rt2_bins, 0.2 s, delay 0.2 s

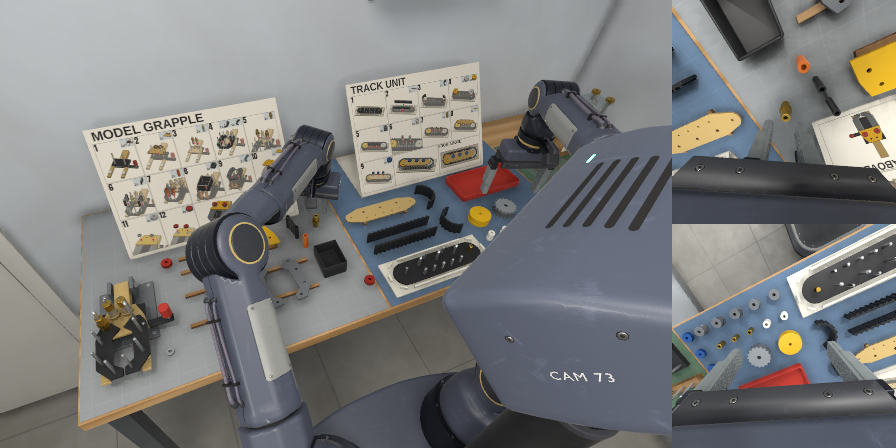R 410 -455 161, 0 0 -100, 34 94 0, 110. L 598 -45 69, 18 -10 -98, 51 86 0, 28. Base. Camera -43 204 749, 61 -29 -73, -39 -92 4

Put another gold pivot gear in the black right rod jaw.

0 128 128 128 128 128 128 0 128 129 128 128 128 128 190 128 128 128
